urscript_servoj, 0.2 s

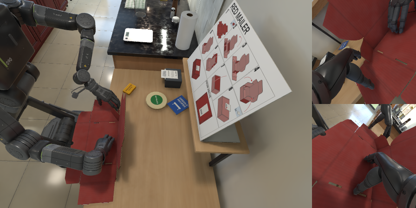R joints 35 24 1 62 58 -105 -96, 476 -322 814, 2 3 -100, -3 100 2, 96, tips 15 -13 123, 21 106 124, 4 107 124, -12 107 122, -28 104 102. L joints 79 12 -113 98 24 -62 95, 458 -64 841, 13 -5 -99, -94 32 -14, 96, tips 15 11 124, 21 -105 125, 4 -104 125, -13 -105 122, -27 -100 105. Torso joints 334. Base. Camera 686 -585 1647, 6 56 -82, 100 1 7
servoj([0.6148, 0.4266, 0.0230, 1.0793, 1.0157, -1.8272, -1.6810]) # right
rq_move(0) # right
set_thumb([0.015, -0.013, 0.123]) # right
set_index([0.021, 0.106, 0.124]) # right
set_middle([0.004, 0.107, 0.124]) # right
set_ring([-0.012, 0.107, 0.122]) # right
set_little([-0.028, 0.104, 0.102]) # right
servoj([1.3798, 0.2020, -1.9660, 1.7083, 0.4238, -1.0876, 1.6623]) # left
rq_move(0) # left
set_thumb([0.015, 0.011, 0.124]) # left
set_index([0.021, -0.105, 0.125]) # left
set_middle([0.004, -0.104, 0.125]) # left
set_ring([-0.013, -0.105, 0.122]) # left
set_little([-0.027, -0.100, 0.105]) # left
set_torso([0.334])
set_base([0.000, 0.000, 0.0000])

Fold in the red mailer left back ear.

servoj([0.6066, 0.4200, -0.0023, 1.0690, 0.9797, -1.8035, -1.6768]) # right
set_thumb([0.015, -0.011, 0.124]) # right
set_index([0.021, 0.106, 0.125]) # right
set_middle([0.003, 0.106, 0.128]) # right
set_ring([-0.012, 0.106, 0.122]) # right
servoj([1.4157, 0.1930, -1.9800, 1.7288, 0.3975, -0.9873, 1.5970]) # left
rq_move(1) # left
set_thumb([0.016, 0.011, 0.123]) # left
set_index([0.021, -0.104, 0.125]) # left
set_middle([0.004, -0.105, 0.125]) # left
set_little([-0.028, -0.103, 0.102]) # left
set_base([0.000, 0.000, 0.0003])
